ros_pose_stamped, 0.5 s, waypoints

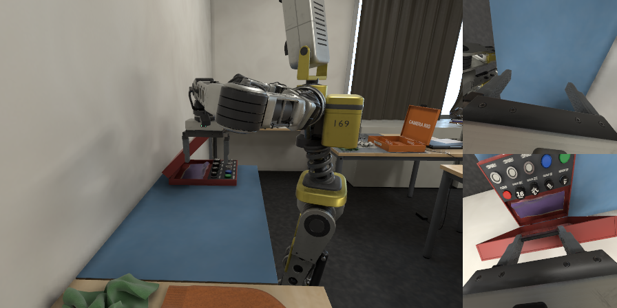R 464 -152 272, 45 16 -88, -33 94 0, 70. L 309 293 232, 0 0 -100, 97 25 0, 110. Base. Camera -39 959 466, 36 -89 -28, -93 -37 0
right_pose: {position: {x: 0.4645, y: -0.1517, z: 0.2721}, orientation: {x: -0.164, y: 0.956, z: 0.041, w: 0.240}}
right_gripper: {position: 0.0700}
left_pose: {position: {x: 0.3089, y: 0.2928, z: 0.2316}, orientation: {x: -0.614, y: -0.789, z: -0.001, w: 0.000}}
left_gripper: {position: 0.1099}
base: {forward: 0.0000, left: 0.0000, turn_left: 0.000}

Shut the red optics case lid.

right_pose: {position: {x: 0.4582, y: -0.1533, z: 0.2685}, orientation: {x: -0.164, y: 0.956, z: 0.043, w: 0.237}}
right_gripper: {position: 0.0638}
left_pose: {position: {x: 0.3088, y: 0.2930, z: 0.2315}, orientation: {x: -0.614, y: -0.789, z: -0.001, w: 0.000}}
